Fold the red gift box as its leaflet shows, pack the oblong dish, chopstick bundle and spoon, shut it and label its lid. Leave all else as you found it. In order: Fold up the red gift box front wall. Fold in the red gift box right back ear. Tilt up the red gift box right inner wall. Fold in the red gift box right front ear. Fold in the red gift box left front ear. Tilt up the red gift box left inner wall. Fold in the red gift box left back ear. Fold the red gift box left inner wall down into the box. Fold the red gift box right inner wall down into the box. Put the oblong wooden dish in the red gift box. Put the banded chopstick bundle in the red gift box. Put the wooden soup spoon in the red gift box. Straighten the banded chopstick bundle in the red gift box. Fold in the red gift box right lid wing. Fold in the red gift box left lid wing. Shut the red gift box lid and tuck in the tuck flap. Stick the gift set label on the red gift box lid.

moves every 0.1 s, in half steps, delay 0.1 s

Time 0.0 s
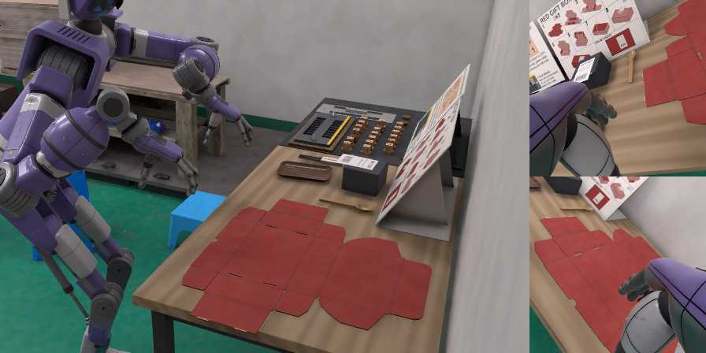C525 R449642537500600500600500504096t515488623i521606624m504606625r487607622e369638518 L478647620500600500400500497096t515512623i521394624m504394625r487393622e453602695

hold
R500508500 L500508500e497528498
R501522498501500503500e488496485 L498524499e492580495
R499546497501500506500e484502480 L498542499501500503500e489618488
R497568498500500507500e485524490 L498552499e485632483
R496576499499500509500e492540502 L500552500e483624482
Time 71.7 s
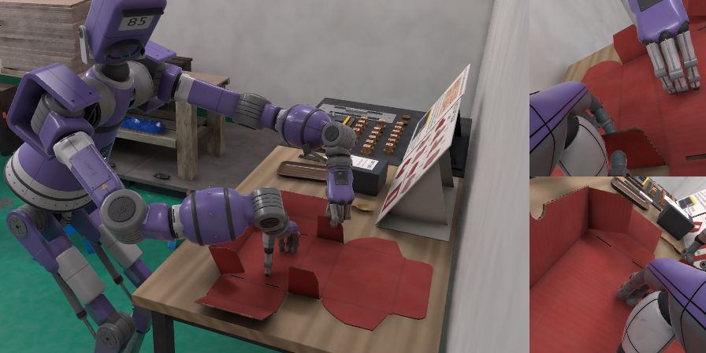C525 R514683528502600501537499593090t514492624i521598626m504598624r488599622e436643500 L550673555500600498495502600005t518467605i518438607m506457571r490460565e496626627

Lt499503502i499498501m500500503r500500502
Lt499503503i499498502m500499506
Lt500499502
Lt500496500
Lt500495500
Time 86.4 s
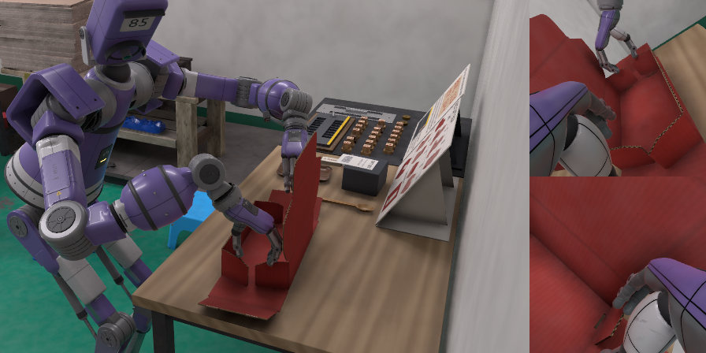C525 R501666507499600500600501492051t514515624i521581625m504581624r488583622e411642484 L522657578505598482507517598090t515509624i519397625m504410626r488421622e489627673

Lt500502500r500485498
Lm500494499r500493498
hold
L491510513495506504500t500491501i500505500m500505499r500506500
L475526539485518509500t500485501i500511500m500511500r500513500
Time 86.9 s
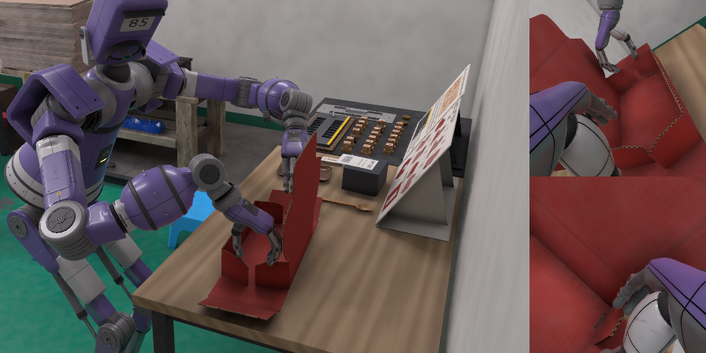C525 R501666507499600500600501492051t514515624i521581625m504581624r488583622e411642484 L522657578505598482507517598096t515512623i521396625m504394625r488394621e489627673

L466536552478522512500t500486501m500513501r500512500
L471536548479520510500t500488500i500506498m500513500r500512500
L479532532486514507500t500489500i500508500m500512500r500512500
L490526515t500494500i500511500m500511500r500506500
L499518502t500495500i500506500m500505500r500505500
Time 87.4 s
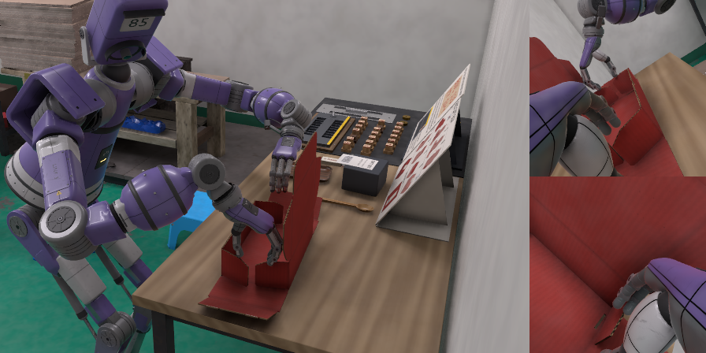C525 R501666507499600500600501492051t514515624i521581625m504581624r488583622e411642484 L514665588493594467520534592061t515490624i521413625m504414625r488416622e481633683

L501516498500500500500i500505500m500504500
L501516498t500494500
L500514500t500499500i500502500
L500514500t500501500
L499514497
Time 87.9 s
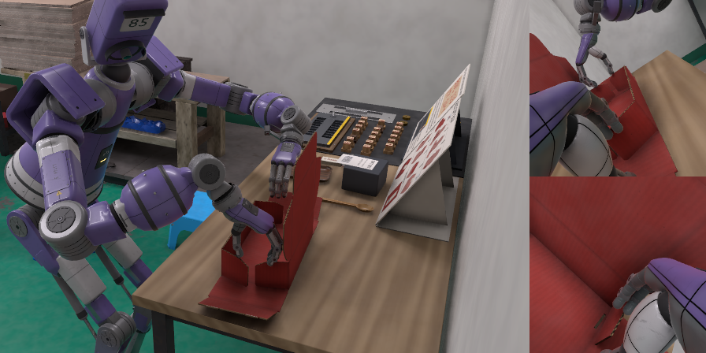C525 R501666507499600500600501492051t514515624i521581625m504581624r488583622e411642484 L514669588493594467520534592050t515485625i521420625m504420625r488419622e481635683

L499512497
L501510498
L501508498
L499506497
hold
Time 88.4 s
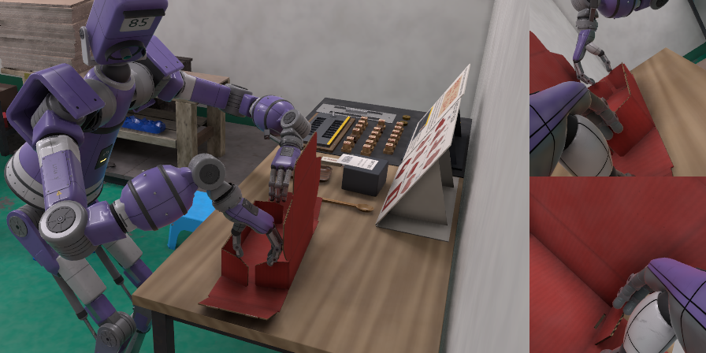C525 R501666507499600500600501492051t514515624i521581625m504581624r488583622e411642484 L514672588493594467520534592052t515487624i521420625m504420625r488419622e480636683

L500502500
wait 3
L501502498
L499504497
L497504491
L495502482
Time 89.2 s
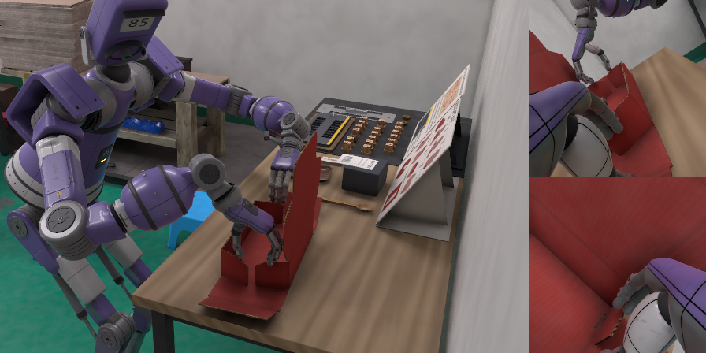C525 R501666507499600500600501492051t514515624i521581625m504581624r488583622e411642484 L514673587493594467520534592052t515487624i521420625m504420625r488419622e480637682

L488500459
L483500439e520504465
L482500436
L487500451
L499496494
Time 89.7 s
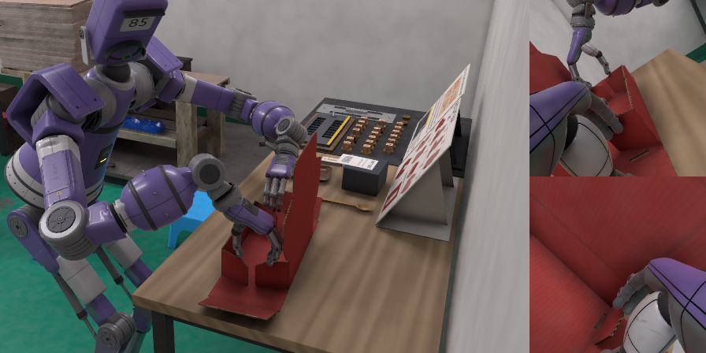C525 R501666507499600500600501492051t514515624i521581625m504581624r488583622e411642484 L511673575493594467520534592051t515487624i521421625m504420625r488419622e484638676

L511490538
L517468561
L525444564
L547428549510498499500
L565434535518498498500
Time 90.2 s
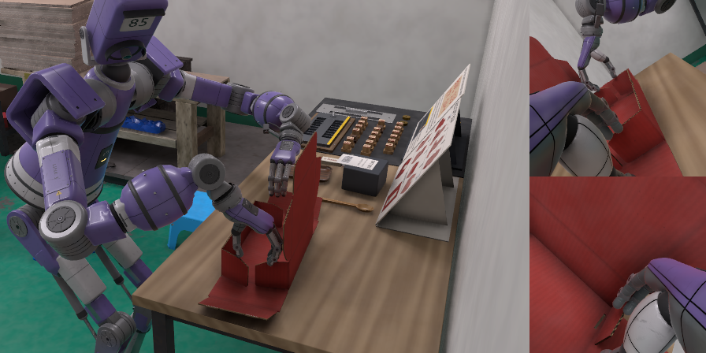C525 R501666507499600500600501492051t514515624i521581625m504581624r488583622e411642484 L514666584493594467520534592052t515487624i521420625m504420625r488419622e482635681

L560468544511498498500e516468494
L540512564500498500500
L523552560494500501500
L511576538494500501500
L503582514496500502500
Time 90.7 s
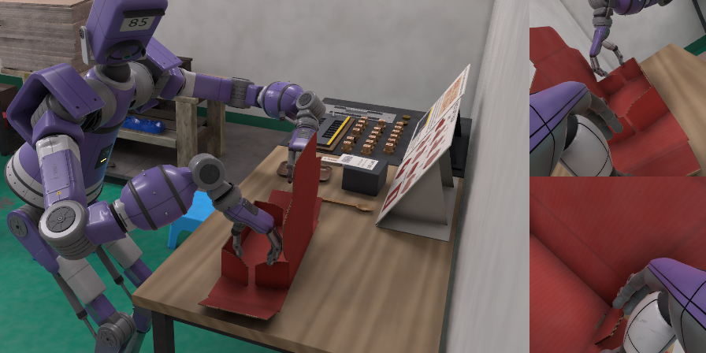C525 R501666507499600500600501492051t514515624i521581625m504582624r488583622e411642484 L526663598494596472519529594052t515487624i521420625m504420625r488419622e483630683

L501570496
L492544471
L485518450501500498500
L483500441504500498500e514500478
L485492442508500498500e518492476
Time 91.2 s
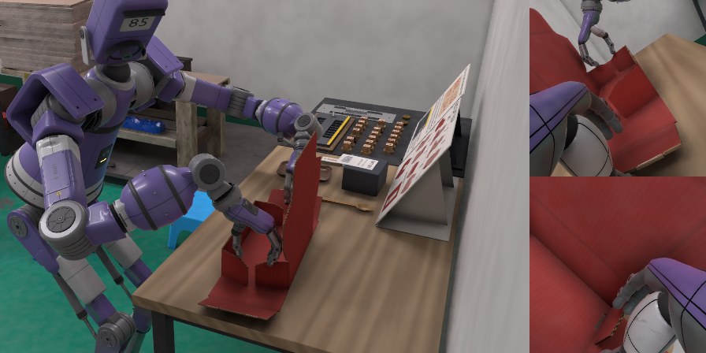C525 R501666507499600500600501492051t514515624i521581625m504581624r488583622e411642484 L525677595494595470519531593052t515487624i521420625m504420625r488419622e482637680

L488486452514500497500e522486474
Re497496498 L490480457517500496500
L490476465514500497500
L492474468511500498500
L491476470511500498500t501497500
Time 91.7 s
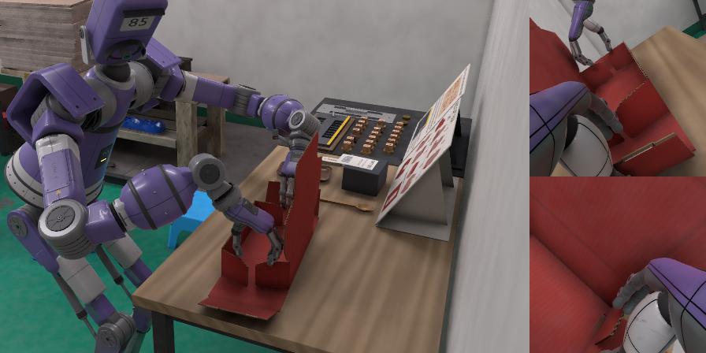C525 R501666507499600500600501492052t514514624i521581625m504582624r488583622e411641484 L521673582496598482520518596055t515490624i521420625m504420625r488419622e487634673

L492476468511500498500t501495500
L491478466511500498500t501493500
L490480465511500498500t500496500i500501500m500501500r499502500
L490482465t500492500i500504500m500502500r499507500
L490482465503500499500t501487499i500506499m500503499
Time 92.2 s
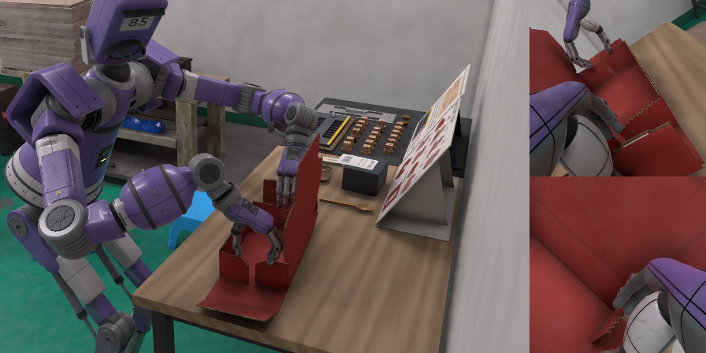C525 R501666507499600500600501492053t514513624i521581625m504581624r488583622e411641484 L519667575498600492520509598056t515491625i521420625m504420625r488419622e492630665

L490482467494500501500t501484499i500506499m500503499r500504500
L490482467485500505500t500497500i500496500m500498500r500495500
L491486473475500505500i500494501
L494488477470500506500
L493490474473500504500
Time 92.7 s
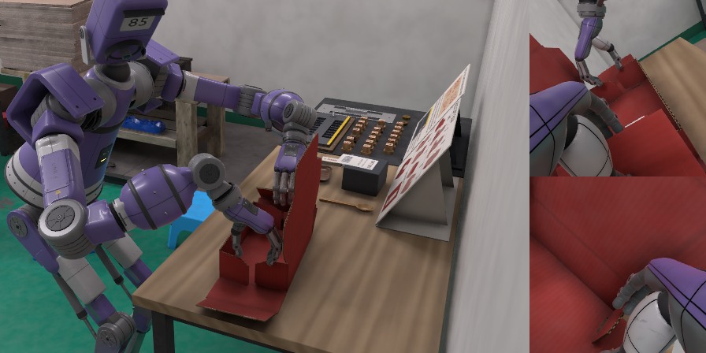C525 R501666507499600500600501492052t514514624i521581625m504581624r488583622e411641484 L517661566496598481519520596053t515489624i521421625m504421625r487420622e493630662

L494492472482500502500m500499500
L499482494489502502500t500496500
L509470527t500495500e497488522
L517464551493500503500e492482542
L521462566489498502500t500496500
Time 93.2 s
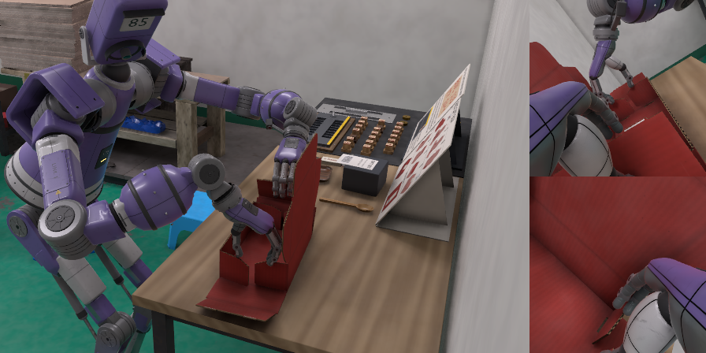C525 R501666507499600500600501492051t514514624i521581625m504580624r488583622e411641484 L517655566494595469519531593053t515487625i521420625m504420625r487420622e491632664

L522474576486500503500
L522484588483500504500
L516494601485500505500t500501500
L508498601488500504500
L504500564t500502500
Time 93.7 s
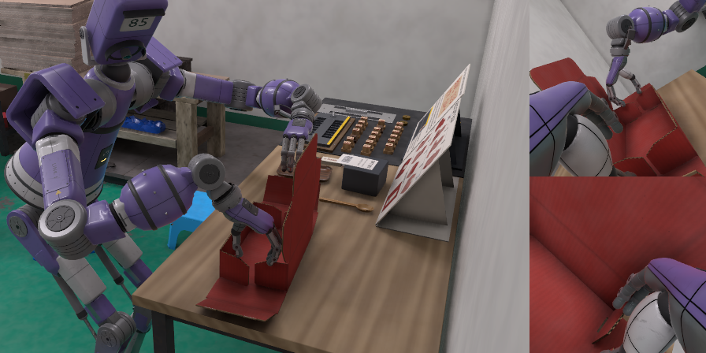C525 R501666507499600500600501492051t514514624i521581625m504580624r488583622e411641484 L521650589492590457518544588050t515485625i521420625m504420625r487420622e484632680

L500500522
hold
hold
hold
L512508515505486496500t500503500i500497500m500498500r500497500e489486521
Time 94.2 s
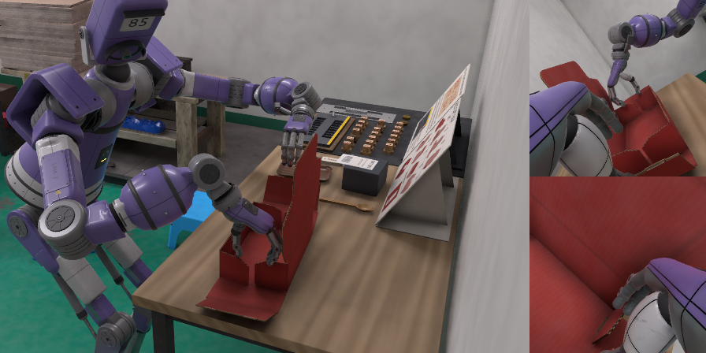C525 R501666507499600500600501492051t514514624i521581625m504580624r488583622e411641484 L521649594491589456517545588052t515486624i521420625m504420625r487420622e481631685

L522516529509472489500
L528520535509470487500t500507500i500493500m500493500r500493500
L527530532506474487500
L524558525490480486500
L523584520475486484500t500502500i500498500m500498500r501498500
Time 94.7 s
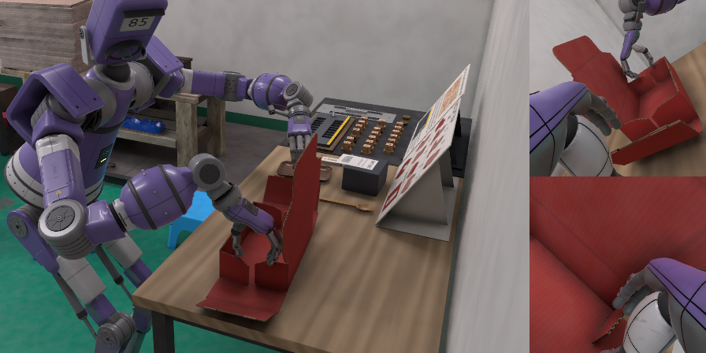C525 R501666507499600500600501492051t514514624i521581625m504580624r488583622e411641484 L528655602509591460502540592065t515493625i521413626m504413625r487412622e476628693

L522586507472492489500i500499500
L519564489479498496500t500502500r500499500
L510534473487504498500t500501500e507534474
L502502463494508498500i500499500m500499500r500499500
L496484455497512501500
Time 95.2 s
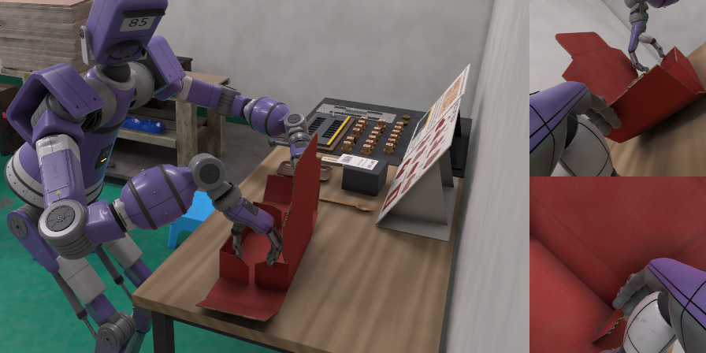C525 R501666507499600500600501492052t514514624i521581625m504580624r488583622e411641484 L532671600516581444502556583068t515495625i521412626m504412625r487411622e470640692

L492478447497516501500t500501500
L491474444497518501500m500499500
L489472440497520501500i500499500m500498500r500499500
L487474439499520502500
L487478439497518501500t500502500i500497500r500499500
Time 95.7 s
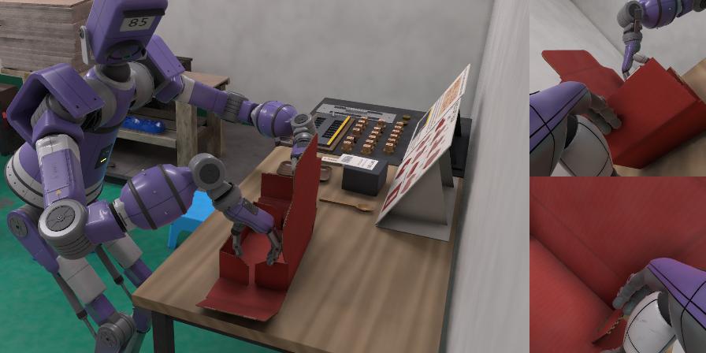C525 R501666507499600500600501492052t514514624i521581625m504581624r488583622e411641484 L530665586507580440514559580070t515496625i521411626m504410625r488410622e478642682

L489484440496514499500r500499500e527504455
L491496444493510500500t500503500i501495500m500498501r500497500e518508462
L495512449488504504500i501495499m500498500
L494524453484502506500t500501500i500497500m500501500r500501500
L495524463489500502500t501494500i500503500m500503499
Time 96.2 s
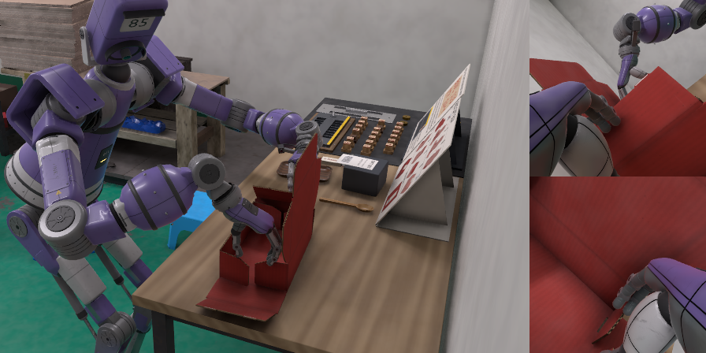C525 R501666507499600500600501492051t514514624i521581625m504580624r488583622e411641483 L527663570498575434521565573077t515499625i522407625m504408625r488407622e483645670

L495514471t501486500i499509501m500505500r500505500
L494508477503500499500t501477499i499515501m500507500
L494506480506500499500t501476497i499517499m500509499r500505500
L497506486506500499500t501482496i500516498m500509499
L498506489507500497500t499512500i501500499m500501500r500505500
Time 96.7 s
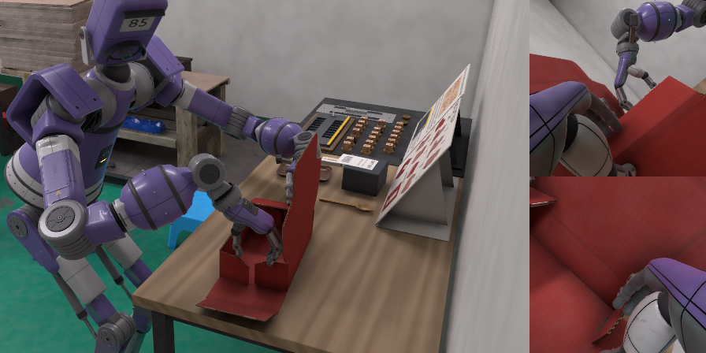C525 R501666507499600500600501492051t514514624i521581625m504580624r488583622e411641483 L525665563498574432522566572044t516476624i520418626m504417625r488413622e483649664

L498504489509500497500t499520502i501495500m500498501r500503500
L496504488511500498500t499517502i501496501m500500501r500505500
L497504486518500495500t500503500r500503500
L499504487523500494500t500497500i500502500
L498504492518500495500
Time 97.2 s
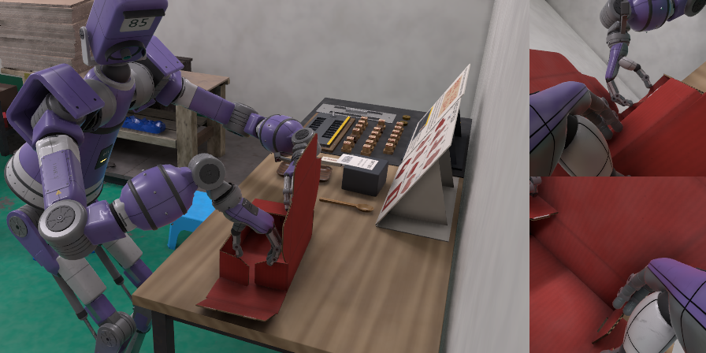C525 R501666507499600500600501492051t514514624i521581625m504580624r488583622e411641483 L524667560501581442524556579054t515488624i521419626m504420625r488420622e486646663

Li500502500
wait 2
Li500502500
R499506502 Lt500498500i500501500m500502500r500502500
L499504497510498495500t500495500i500503500r500506500e507480504
Rm500501501 L499506494520496487500t500493500i500504500
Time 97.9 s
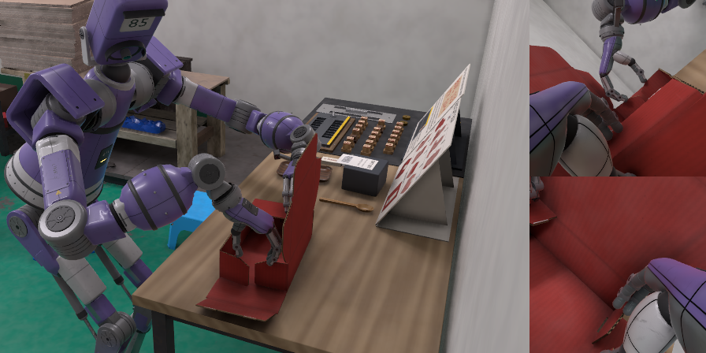C525 R501666507499600500600501492051t514514624i521581625m504580624r488583622e411641484 L524667560502584446525552582051t515486624i521420625m504420625r488420622e487643663

L497506493526496481500
L497510493529496481500t500494499i500505499m500503499r500503500
L496514495529494478500t501494499i500505499r500503500
L498518496525494476500i500505500m500503500r500503500
L498522499520496473500t501495499m500502500
